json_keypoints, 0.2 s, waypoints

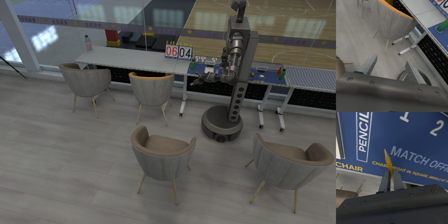R 77 -248 799, -11 18 -98, -87 -50 0, 10. L 421 313 961, 53 -47 -71, -66 -75 0, 78. Base. Camera 337 2252 2269, 14 -73 -67, -98 -19 0
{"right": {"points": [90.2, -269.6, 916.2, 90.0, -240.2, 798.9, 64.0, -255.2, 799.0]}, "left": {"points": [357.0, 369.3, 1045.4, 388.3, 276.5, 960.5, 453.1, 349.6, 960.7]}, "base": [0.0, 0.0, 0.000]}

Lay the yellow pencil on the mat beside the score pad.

{"right": {"points": [88.2, -270.5, 916.1, 84.0, -243.5, 798.8, 66.7, -253.5, 798.8]}, "left": {"points": [356.0, 367.1, 1046.4, 387.4, 274.4, 961.4, 452.2, 347.5, 961.8]}, "base": [18.6, -0.4, -0.046]}
